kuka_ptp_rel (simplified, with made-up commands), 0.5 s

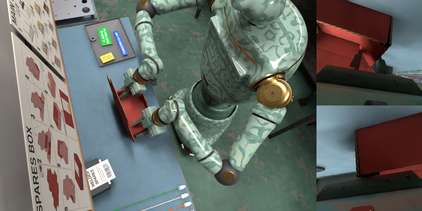R joints 76 22 -86 106 55 -98 110, 562 -37 27, 65 7 -75, -11 99 0, 9. L joints 60 40 -62 121 61 -104 107, 542 151 54, 62 -6 -79, -7 99 -14, 39. Torso joints 244. Base. Camera 649 414 993, -22 -34 -92, -94 31 11

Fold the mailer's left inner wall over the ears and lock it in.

R: PTP_REL {A1 0.00, A2 -0.04, A3 0.00, A4 -0.07, A5 0.00, A6 0.02, A7 -0.03}
R: GRIP(7.8)
L: PTP_REL {A1 -0.82, A2 -8.56, A3 -6.58, A4 -4.79, A5 -5.12, A6 -24.43, A7 10.71}
L: GRIP(26.1)
